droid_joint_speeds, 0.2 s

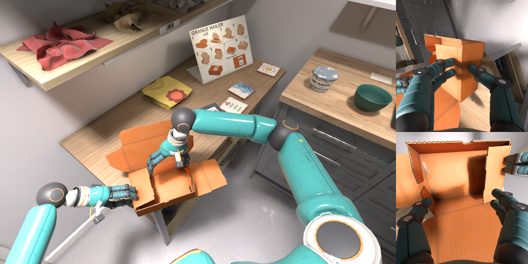R joints 75 51 -52 99 83 -83 -17, 500 -104 925, 8 27 -96, 21 94 28, 113, tips 0 -67 146, 12 63 147, -12 63 147. L joints 53 38 -31 85 95 -79 -65, 481 52 873, -14 -73 -67, 15 65 -75, 23, tips 0 21 146, 12 -20 147, -12 -19 146. Torso joints 467. Base. Camera 105 20 1582, 55 -35 -76, -52 -86 2

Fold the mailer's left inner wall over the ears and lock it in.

[0.17, -0.39, -0.23, -0.34, -0.33, 0.04, -0.26, 0.14, 0.000, 0.015, 0.001, 0.000, -0.007, 0.000, 0.000, 0.000, 0.000, 0.00, 0.00, 0.00, 0.01, -0.01, 0.00, 0.01, 0.83, 0.000, 0.000, 0.000, 0.000, 0.000, 0.000, 0.000, 0.000, 0.000, 0.000, 0.000, 0.000, 0.00]
